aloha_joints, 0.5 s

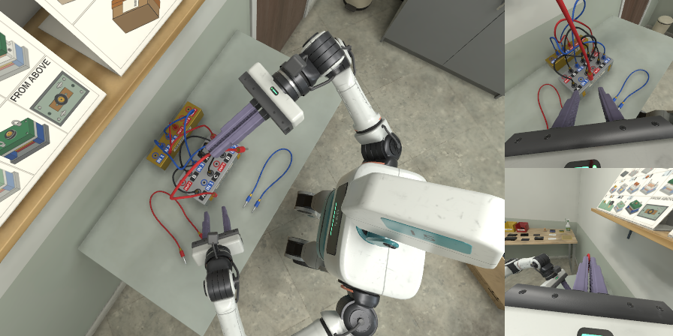R joints 119 36 -53 89 -81 70 18, 479 -39 589, 59 76 -28, 79 -62 0, 5. L joints 83 45 -54 108 -86 78 6, 496 72 236, 32 -60 -74, -85 -52 5, 45. Torso joints 324. Base. Camera 371 91 1085, 6 -22 -97, -97 -24 0
[1.448, 0.778, -0.945, 1.889, -1.497, 1.366, 0.098, 0.35, 2.073, 0.634, -0.921, 1.552, -1.416, 1.217, 0.306, 0.04, 0.324, 0.000, 0.000, 0.000]

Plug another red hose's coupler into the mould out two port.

[1.464, 0.676, -0.986, 1.817, -1.555, 1.350, 0.115, 0.34, 2.071, 0.648, -0.914, 1.563, -1.408, 1.222, 0.306, 0.00, 0.324, 0.000, 0.000, 0.000]
